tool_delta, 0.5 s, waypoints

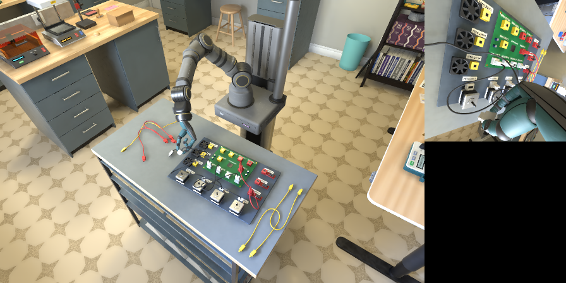R -163 759 667, -53 58 -62, 83 51 -24, 5, tips 13 29 104, 12 55 106, 5 38 53. Base. Camera 1758, -4 73 68, 100 5 0

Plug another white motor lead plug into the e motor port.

R501519512489509545495t501508497i501491498m500499499 B500500500
